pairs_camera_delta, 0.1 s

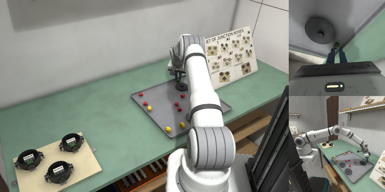R 209 -118 1453, 14 53 84, -93 -22 29, 14. Base. Camera 824, 0 -80 -60

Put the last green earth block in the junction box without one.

position x=-1 y=-2 z=-1 rotation rx=-2.3 ry=-7.9 rz=-4.9 grip=+21
